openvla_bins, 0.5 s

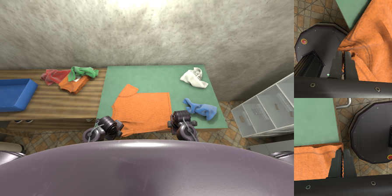R 163 197 704, 0 50 87, -2 87 -50, 2. L -181 229 689, 1 50 87, 53 -74 42, 4. Base. Head 0 60. Camera 741, 0 -50 -87

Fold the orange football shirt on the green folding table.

129 135 130 128 128 128 1 128 131 130 128 128 128 1 128 128 128 128 128
